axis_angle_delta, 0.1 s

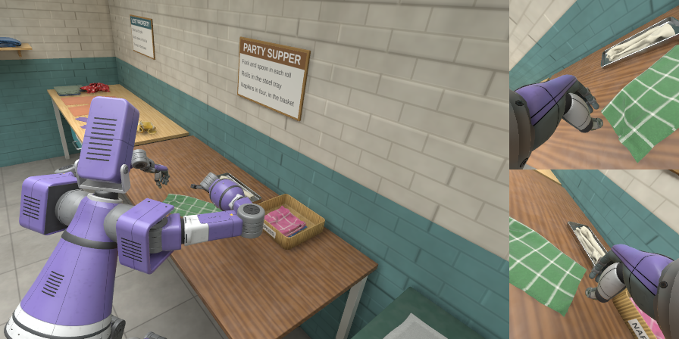R 582 -173 106, 13 0 -99, 99 10 13, 20, tips 15 29 124, 21 64 125, 4 64 125, -12 64 122. L 605 152 108, 9 0 -100, -99 12 -8, 20, tips 15 -29 125, 21 -64 126, 4 -64 125, -13 -65 121. Base. Camera -532 -696 937, 84 27 -46, 34 -94 7

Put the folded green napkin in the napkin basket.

right position: 0.0 0.0 0.0; gripper: 2.0; thumb: 0.0 0.0 0.0; middle: 0.0 0.0 0.0; ring: 0.0 -0.1 0.0
left position: 0.0 0.0 0.0; rotation: -0.85 -0.49 -0.17 0.1; gripper: 2.1; thumb: 0.0 0.0 0.0; index: 0.0 0.0 0.0; middle: 0.0 0.0 0.0; ring: 0.0 0.0 0.0
base: 0.1 2.0 -2.1
